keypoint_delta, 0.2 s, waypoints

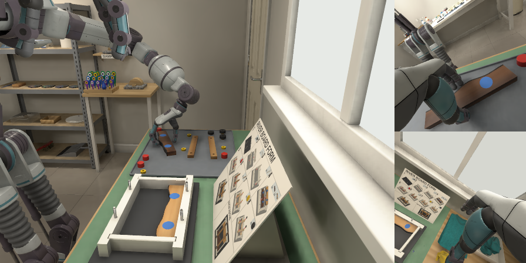R -181 29 422, 0 100 0, 100 0 -5, 119, tips 21 -14 152, 30 130 154, 6 130 155. L -159 529 1254, 0 100 0, 96 0 27, 64, tips 21 -16 153, 34 -100 155, 9 -100 154. Base. Camera 561, 0 36 93, 100 1 0

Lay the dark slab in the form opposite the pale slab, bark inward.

R500500500500500499500500500t500500500 L500500500490498497513500502t500493500i500505500m500504500 B500500500
